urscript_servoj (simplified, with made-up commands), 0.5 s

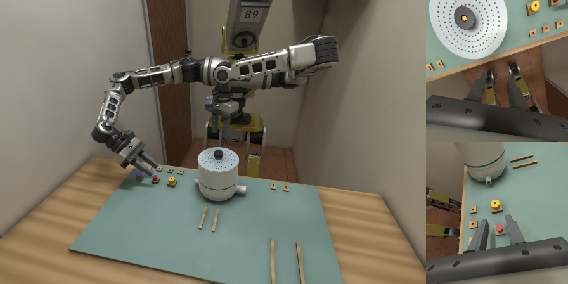R joints 77 64 -94 81 -41 65 -91, 465 -255 77, 1 76 -64, 100 -1 0, 33. L joints 118 10 -104 105 -67 74 57, 348 -28 192, 4 -2 -100, -53 -85 0, 39. Torso joints 394. Base. Camera 1036 73 583, -83 -15 -53, -19 98 1
right: servoj([1.3468, 1.1165, -1.6422, 1.4194, -0.7074, 1.1400, -1.5901])
right: rq_move(178)
left: servoj([2.0654, 0.1819, -1.8143, 1.8409, -1.1689, 1.2974, 0.9890])
left: rq_move(165)
set_torso([0.394])
set_base([0.000, 0.000, 0.0000])

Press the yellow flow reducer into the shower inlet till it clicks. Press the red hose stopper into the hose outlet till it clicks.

right: servoj([1.3259, 1.1096, -1.6428, 1.4091, -0.7050, 1.1285, -1.6093])
left: servoj([2.0596, -0.0628, -1.8927, 1.6503, -1.4650, 1.1018, 1.2438])
